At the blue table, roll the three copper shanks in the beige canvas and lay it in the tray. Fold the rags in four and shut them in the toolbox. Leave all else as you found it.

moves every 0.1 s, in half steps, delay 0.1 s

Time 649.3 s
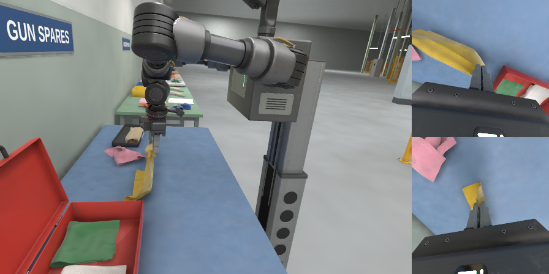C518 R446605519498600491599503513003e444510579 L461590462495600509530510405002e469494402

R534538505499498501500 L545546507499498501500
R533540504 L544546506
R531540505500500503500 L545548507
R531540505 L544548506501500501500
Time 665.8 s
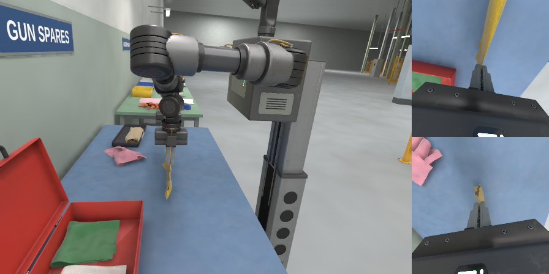C518 R461599522500600500598500519002e444505574 L472599460500600500598500518003e466502406

hold
hold
hold
hold
R506510503499500501500 L506508503499500501500
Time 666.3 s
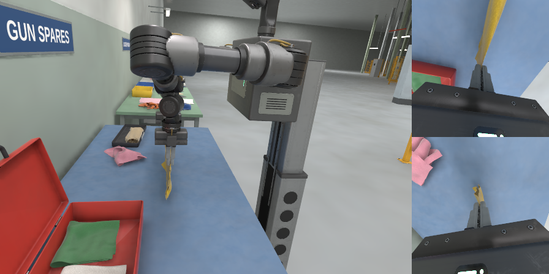C518 R461599522500600500598500519002e444505574 L472599460500600500598500518003e466502406

R511520503499500504500 L513518504497500506500
R520532502497500509500 L520532505497500509500
R527538504497500511500 L526538505497500511500
R531540505497500511500 L531540505499500510500
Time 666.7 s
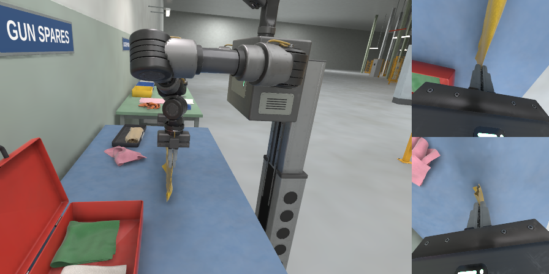C518 R464604523495600499598505519002e444510573 L476604461495600499598505519003e465507410

R534538505499500510500 L536538506499500510500
R536536506499500507500e501532473 L537536508497500509500e491534541
R538536506499500507500e502532469 L537536508497500509500e491536547
R538536509497500509500e503526462 L537536508497500509500e493538548
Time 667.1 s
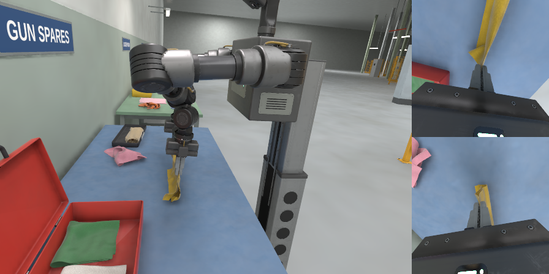C518 R471611524489599498598511518002e444516568 L483611463489599498598511518003e463515417

R538536509497500509500e505522452 L537536508497500509500e495542548
R537536508499500510500e507526449 L538536506497502509500e493536562
R538534506499500507500e510538452 L538534506499500510500e495524572
R538534506499500507500 L538534506500500508500e500528575
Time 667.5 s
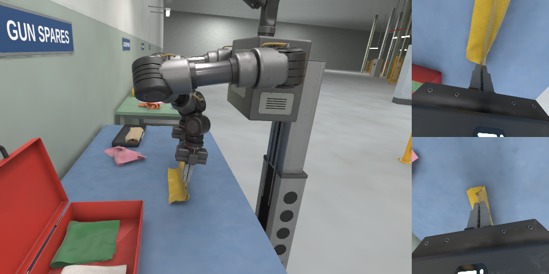C518 R479618525483599496597517518002e445522559 L490618464483599497597517518003e463522429

R537534508499500507500 L537534508499500507500
R537536508500500508500 L538536506496500507500
R538536506500500508500e524542429 L538536506497500509500
R540536508500500508500e528534416 L538536506499500507500
